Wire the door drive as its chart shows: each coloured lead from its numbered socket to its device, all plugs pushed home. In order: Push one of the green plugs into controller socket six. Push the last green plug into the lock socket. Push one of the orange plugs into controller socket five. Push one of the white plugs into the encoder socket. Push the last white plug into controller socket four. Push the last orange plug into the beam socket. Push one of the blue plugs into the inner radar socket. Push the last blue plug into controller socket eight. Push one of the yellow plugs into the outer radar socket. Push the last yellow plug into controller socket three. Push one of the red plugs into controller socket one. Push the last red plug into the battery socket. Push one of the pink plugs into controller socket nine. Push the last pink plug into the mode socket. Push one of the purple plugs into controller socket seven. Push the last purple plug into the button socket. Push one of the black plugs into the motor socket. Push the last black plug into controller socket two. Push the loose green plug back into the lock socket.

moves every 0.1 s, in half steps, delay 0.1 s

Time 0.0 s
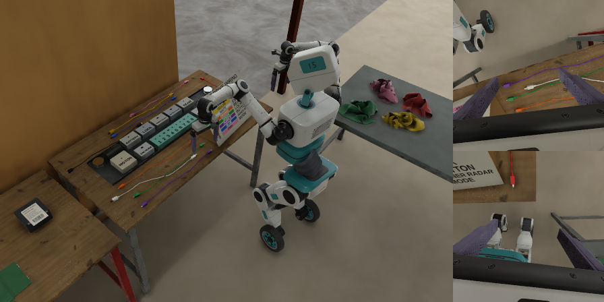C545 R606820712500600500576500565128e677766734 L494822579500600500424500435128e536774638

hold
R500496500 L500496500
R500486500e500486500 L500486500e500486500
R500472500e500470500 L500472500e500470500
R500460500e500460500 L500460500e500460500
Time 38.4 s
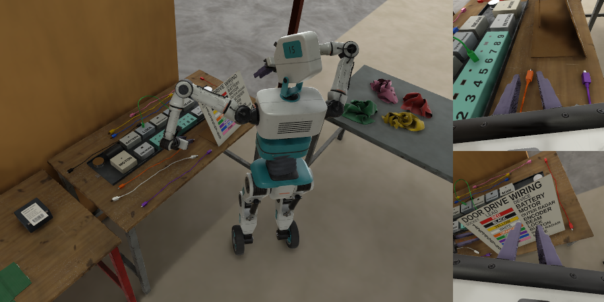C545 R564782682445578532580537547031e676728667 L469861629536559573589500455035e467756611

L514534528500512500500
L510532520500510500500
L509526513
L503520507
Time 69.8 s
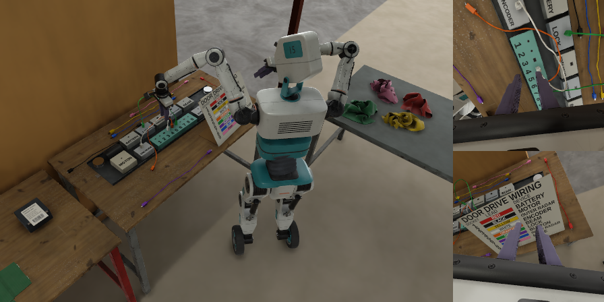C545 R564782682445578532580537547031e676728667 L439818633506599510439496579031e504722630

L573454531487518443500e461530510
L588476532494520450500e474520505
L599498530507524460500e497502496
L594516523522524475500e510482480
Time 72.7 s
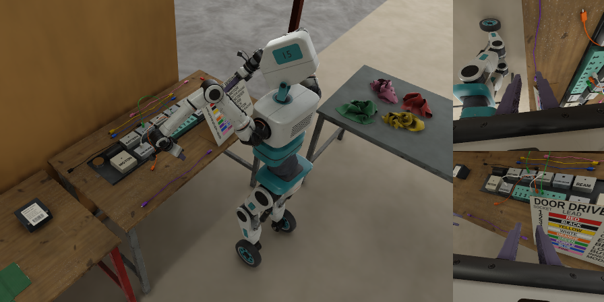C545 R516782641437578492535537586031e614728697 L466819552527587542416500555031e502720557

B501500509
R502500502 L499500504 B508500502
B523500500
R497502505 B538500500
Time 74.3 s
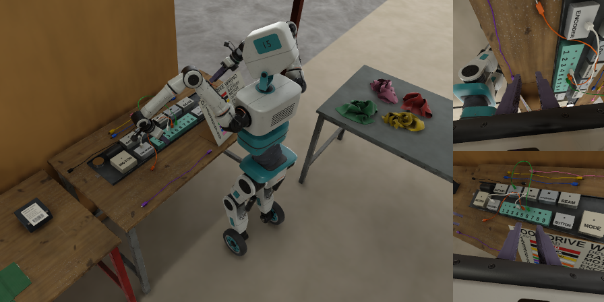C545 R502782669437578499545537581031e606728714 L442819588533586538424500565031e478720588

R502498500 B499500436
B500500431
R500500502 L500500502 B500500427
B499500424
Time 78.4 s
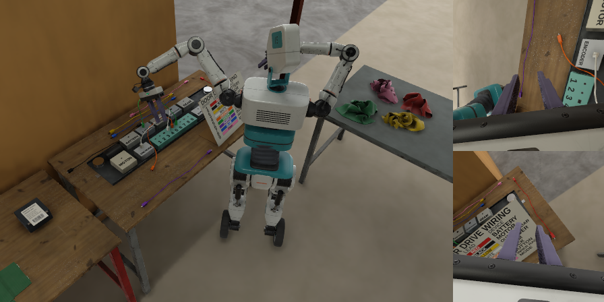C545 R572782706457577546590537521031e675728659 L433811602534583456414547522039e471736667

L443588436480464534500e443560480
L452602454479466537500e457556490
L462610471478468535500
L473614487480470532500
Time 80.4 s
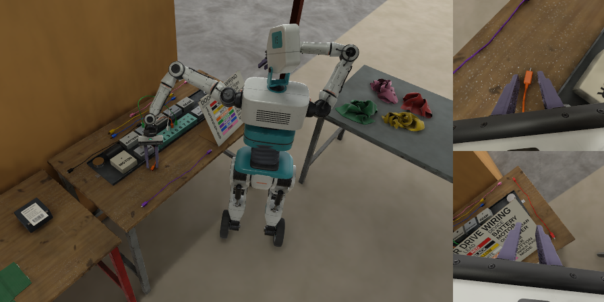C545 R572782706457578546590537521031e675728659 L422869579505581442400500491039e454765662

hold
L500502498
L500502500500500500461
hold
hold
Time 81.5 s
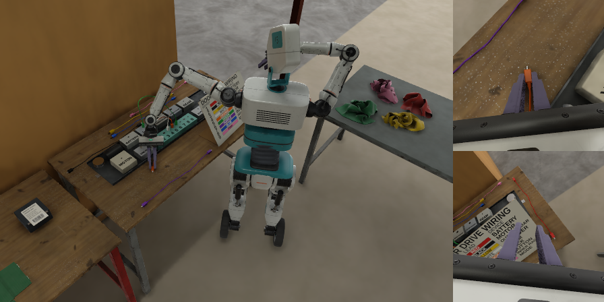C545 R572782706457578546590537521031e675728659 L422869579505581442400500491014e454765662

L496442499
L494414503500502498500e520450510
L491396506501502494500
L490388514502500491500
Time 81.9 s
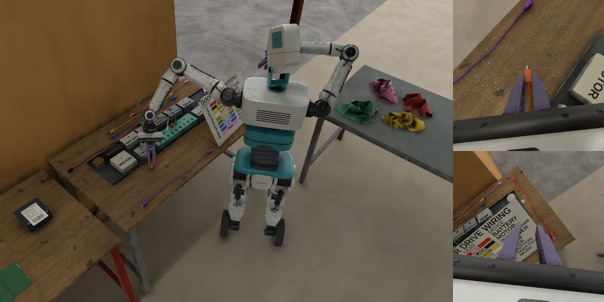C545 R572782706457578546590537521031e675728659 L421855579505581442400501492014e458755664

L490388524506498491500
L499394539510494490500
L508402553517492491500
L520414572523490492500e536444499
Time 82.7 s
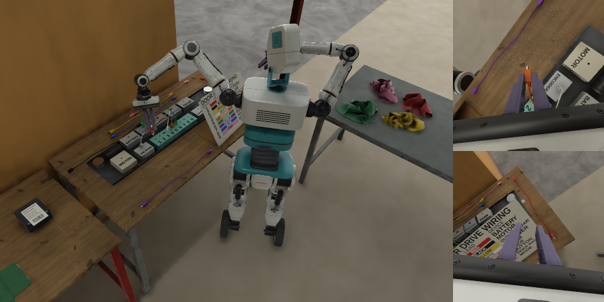C545 R572782706457578546590537521031e675728659 L426815606518593469402515486014e476731667

L543472626535496499500e564452504
L544482630533500500500e565460510
L542490632531504500500e564470514
L538498633529508501500e562476515
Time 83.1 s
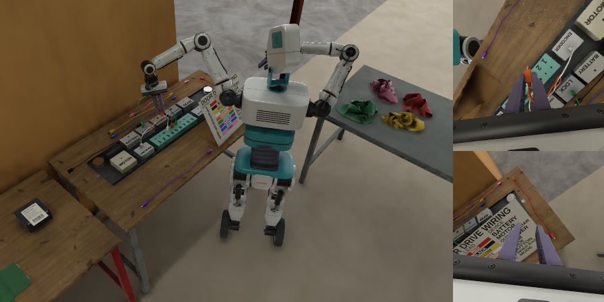C545 R572782706457578546590537521031e674728659 L436809634518598493402518489014e491723670

L536504634527512501500e556482514
L532510634527514501500e547488511
L530516635524518499500e534494508
L528522633524522497500e517498505
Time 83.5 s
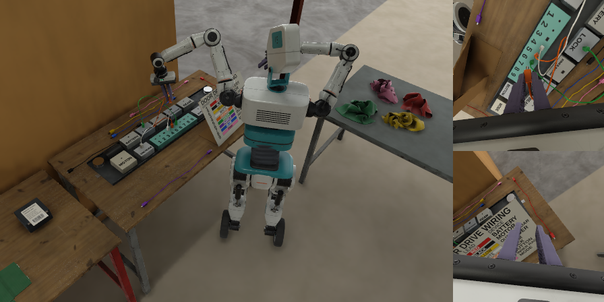C545 R572782706457578546590537521031e674728659 L443810662518598510402518502014e501720673

L523526632526526495500e501502504
L521532628527528493500e482508501
L518538627529530492500e465514501
L515546621535532491500e446520496
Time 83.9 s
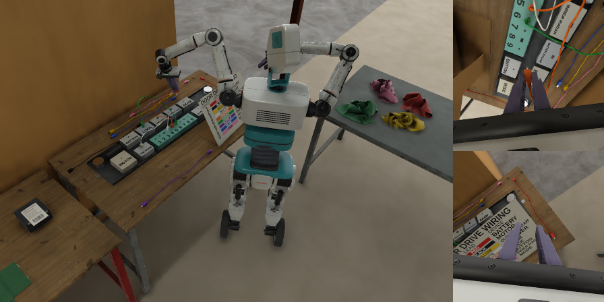C545 R572782706457578546590537521031e675728659 L449816691525594523405519525014e499722674

L514552613539532488500e427528490
L513560597544528487500
L511566579549526489500
L510570551548520493500
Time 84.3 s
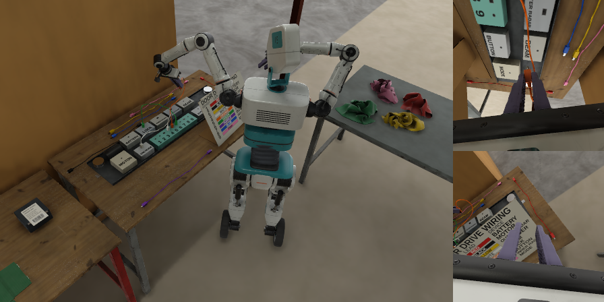C545 R572782706457577546590537521031e675728659 L452827713541581542416516552014e481730671

L508574529544514496500
L507574513534508497500
L503570504522504498500
L500558500510502500500
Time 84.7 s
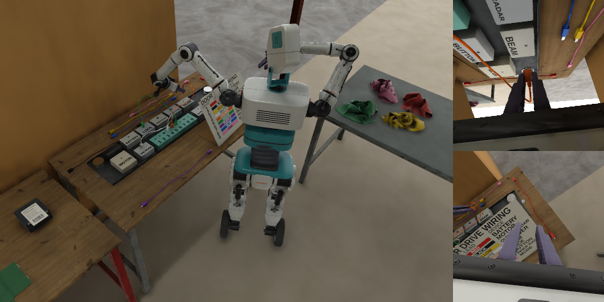C545 R572782706457578546590537521031e675728659 L453842719549565558423502563014e465742664

L500546498
L500526498
hold
L500500500
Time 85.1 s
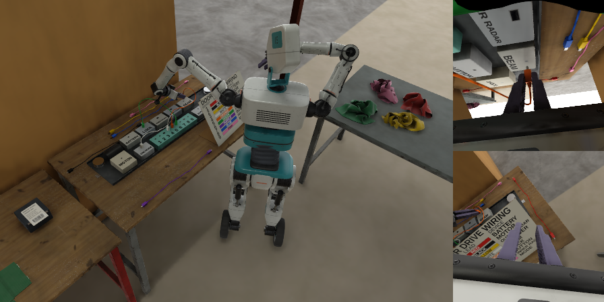C545 R572782706457578546590537521031e675728659 L453851719549563560423500564014e462747664

hold
hold
L502506500
L502510500
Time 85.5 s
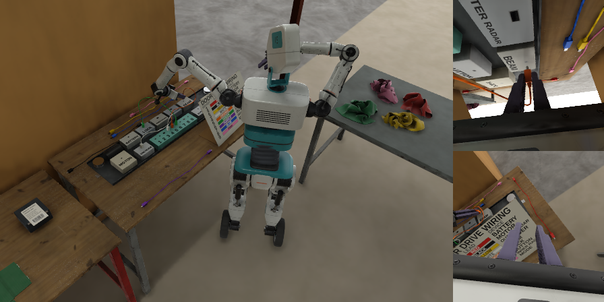C545 R572782706457578546590537521031e675728659 L453851719549564560423500564014e462747664

L500514500
L500514500
L500516500
L500516500
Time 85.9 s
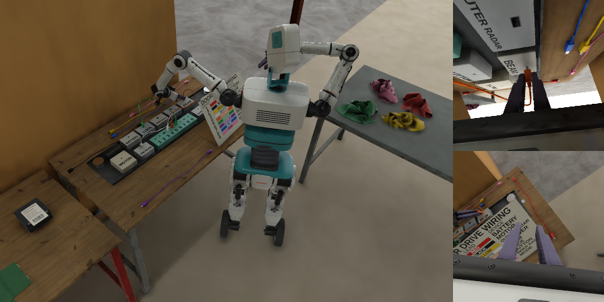C545 R572782706457578546590537521031e675728659 L453854719549563560423500564014e460749664

hold
hold
hold
L500516498
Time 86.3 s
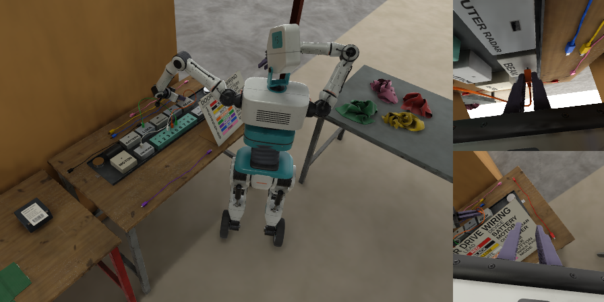C545 R572782706457577546590537521031e675728659 L454854719549563560423500564014e460750663

L500522500e490512492
L500524500e488514490
L500520500e496508499
L500510500
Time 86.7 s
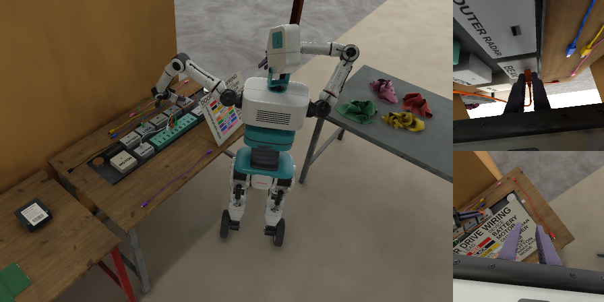C545 R572782706457577547590537521031e675728659 L454856719550562561423499564014e458752662

L500504500
L500502500
hold
hold
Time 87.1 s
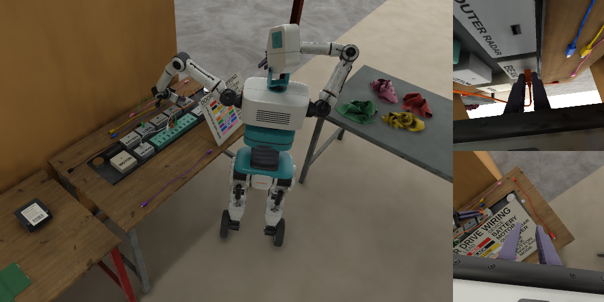C545 R572782706457578546590537521031e675728659 L454856719549563560423500564014e459751663

L500502500500500500510
L500502500500500500508
hold
hold
hold
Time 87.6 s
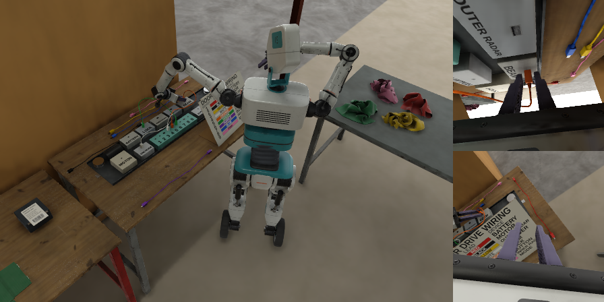C545 R572782706457578546590537521031e675728659 L454856719549563560423500564022e459751662

hold
hold
hold
L486480482
L471460465500500500513
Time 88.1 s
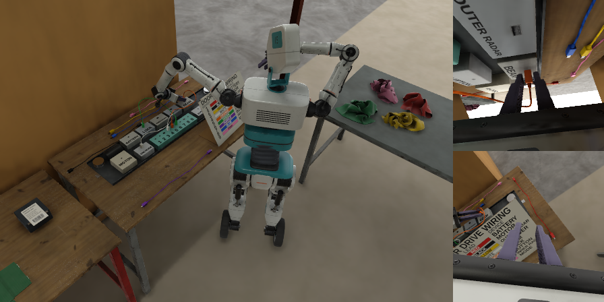C545 R572782706457578546590537521031e675728659 L452854718549563560423500564022e459750662

L458442449
L451432438498498500500e518468499
L453426438492492510500e542448518
L456422443486484521500
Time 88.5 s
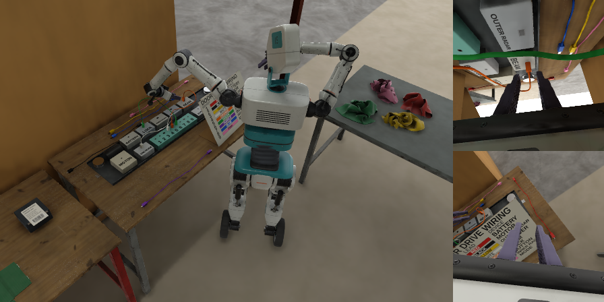C545 R572782706457578546590537521031e675728659 L442840705545567560421499561035e465741663

L457420445481480530500
L451422444478480535500
L440428444475480541500
L432432446473484548500
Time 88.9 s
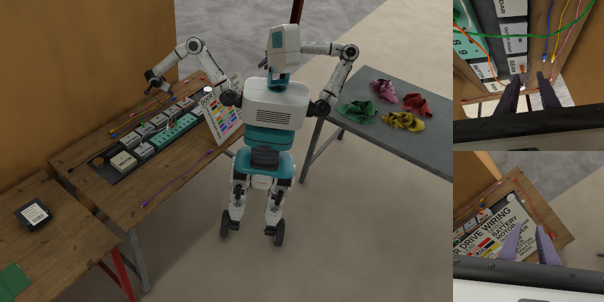C545 R572782706457578546590537521031e675728659 L431823693515584553414485549035e483726667

L425438447470490557500
L417448449470494565500
L411464452471500569500
L410476454471504569500
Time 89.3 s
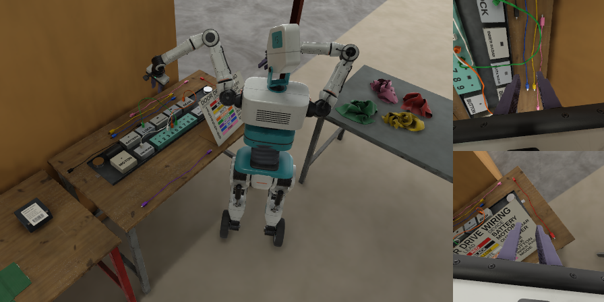C545 R572782706457578546590537521031e675728659 L413811682471590533426457551035e500722675

L416488453469506563500e529500511
L423498450472504556500e506496497
L435504449476502543500e489500494
L446512451477498531500
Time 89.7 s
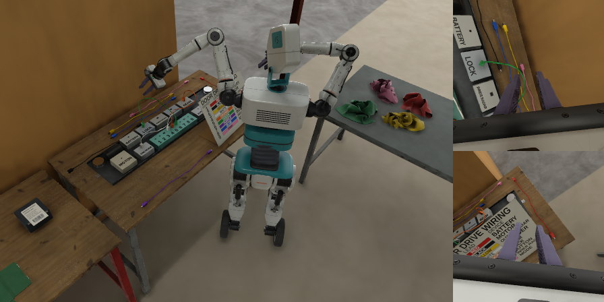C545 R572782706457578546590537521031e675728659 L397810671437575518449442564035e502722676

L450516453478496525500
L449522449476494521500
L441536436470492516500
L431550426465490509500e439582542
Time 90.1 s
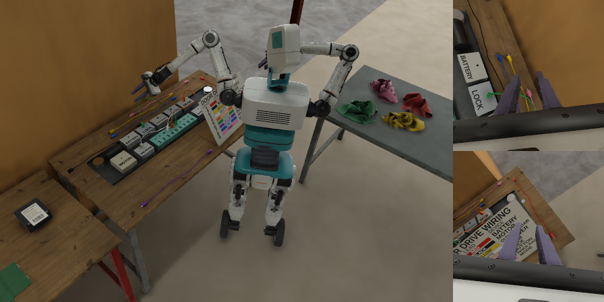C545 R572782706457577546590537521031e675728659 L385815659425567501455448573035e495733684

L434566431463488499500e426560506
L447574445468488490500e423526468
L465560468476492490500e440512465
L476538490485498495500e472536503
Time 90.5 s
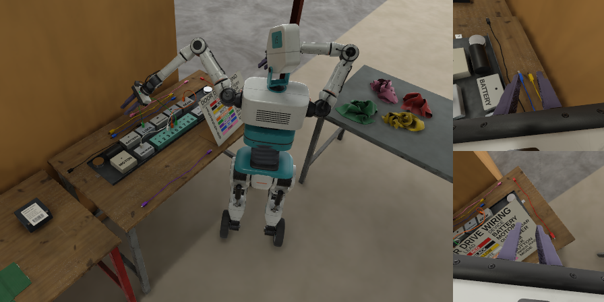C545 R572782706457577546590537521031e675728659 L373829646429568479447469579035e479741681

L482530501489498496500e493566538
L487534498491498494500e495572540
L487534494490498492500e494568530
L481552498486496489500e487588525
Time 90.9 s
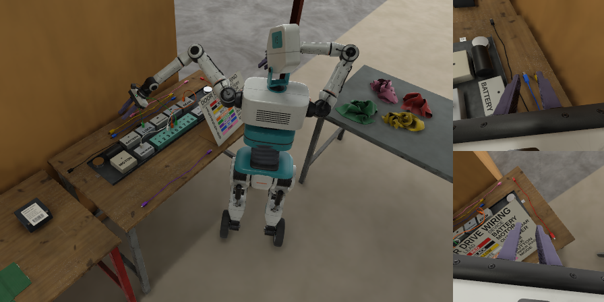C545 R572782706457578546590537521031e675728659 L370836646433569472445478580035e478756688

L476580505479496484500e479616518
L476588505479496484500e477624507
L480580504481496487500
L481562498488498492500
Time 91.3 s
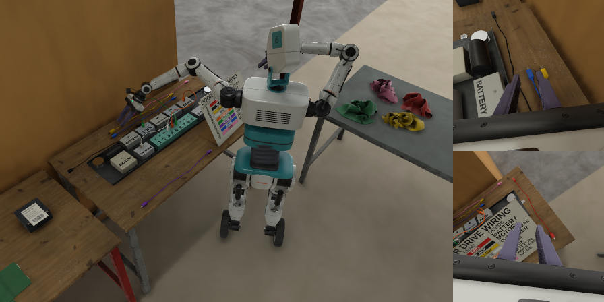C545 R572782706457578546590537521031e675728659 L365854646442571459441498580035e473782690

L480542490
L484524489
hold
hold
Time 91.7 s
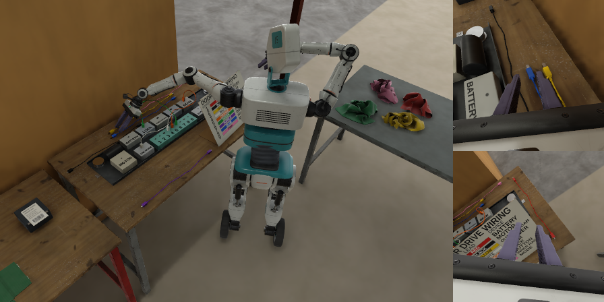C545 R572782706457578546590537521031e675728659 L362860645443571458440500580035e470788687

L500498500
hold
L497502496500502500500
L482514489500514500500
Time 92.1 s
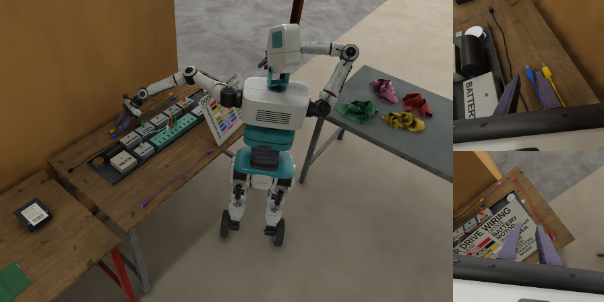C545 R572782706457578546590537521031e675728659 L361860644443571458441500581035e470788687

L468528482500528500500
L468532482500528500500
L475530487500522500500
L485526495500514500500
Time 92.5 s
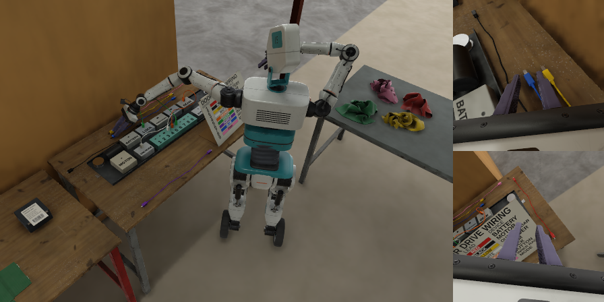C545 R572782706457578546590537521031e675728659 L355866641436571470457500590035e462783679

L491520496500508500500
L496510499
L498504500
hold
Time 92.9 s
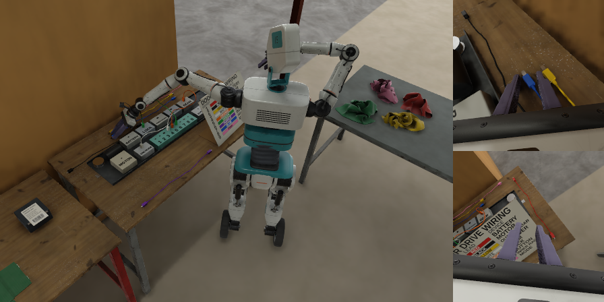C545 R572782706457578546590537521031e675728659 L354869640435571472460500592035e460783676

L500500500500500500465
hold
hold
hold
hold
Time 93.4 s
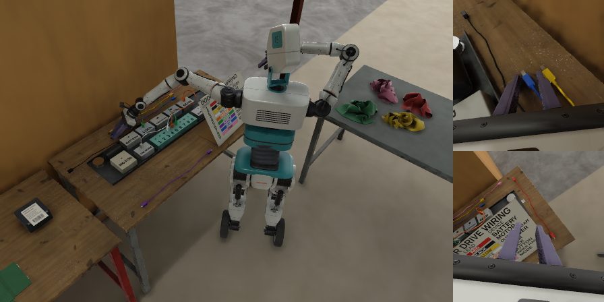C545 R572782706457578546590537521031e675728659 L354869640435571472460500592032e460783676

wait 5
L500502498
hold
hold
L502474498
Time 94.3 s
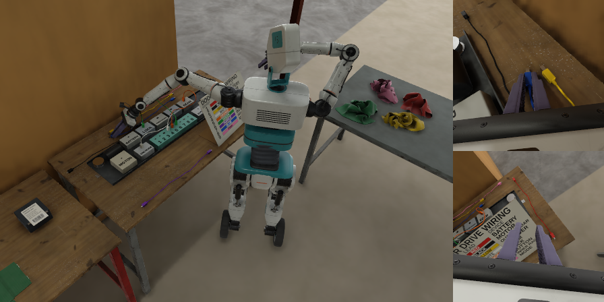C545 R572782706457578546590537521031e675728659 L354869640435570472460500592014e460783676

L500444498502498498500
L499422494507490493500
L500412490511482486500
L506408499517480480500
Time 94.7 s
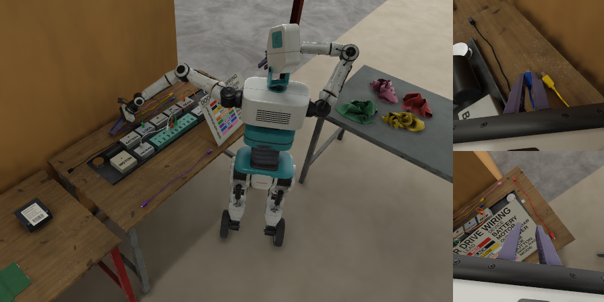C545 R572782706457578546590537521031e675728659 L354856639439574471456499590014e461774676

L518410509520480478500
L533410522524482475500
L544410536526484475500
L557414550530488474500
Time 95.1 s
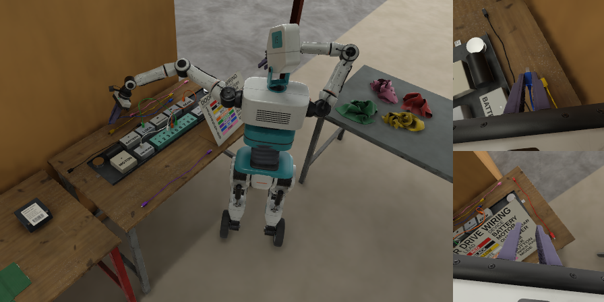C545 R572782706457578546590537521031e675728659 L359836642457588477443493582014e460763673

L569418560533492471500
L580424568537496470500
L590430574539500470500
L601442578539506468500
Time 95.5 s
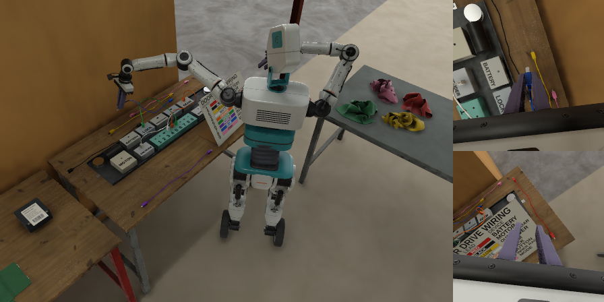C545 R572782706457578546590537521031e675728659 L375818656477597500436485576014e465749671

L611458576540508466500
L616480571539508462500
L616502563539510460500
L604530545534506455500
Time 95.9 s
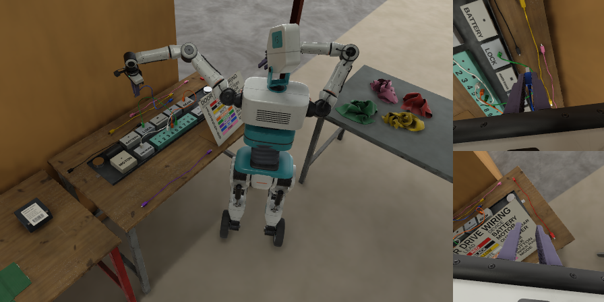C545 R572782706457578546590537521031e675728659 L399810671503596529436479574014e470739668

L587554526529502452500
L560572507523494451500
L536582497517490452500
L517590491512488459500
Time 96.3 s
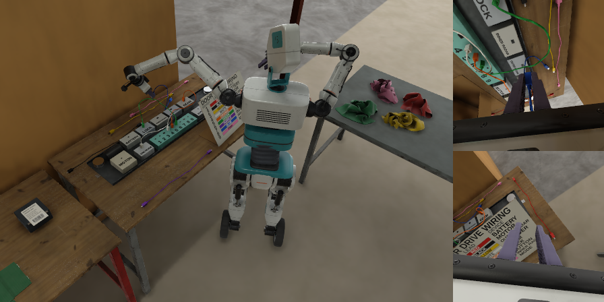C545 R572782706457578546590537521031e675728659 L415822676534581548428489569014e460747660

L506594489508488468500
L501592494505492483500
L500586498
L500568500
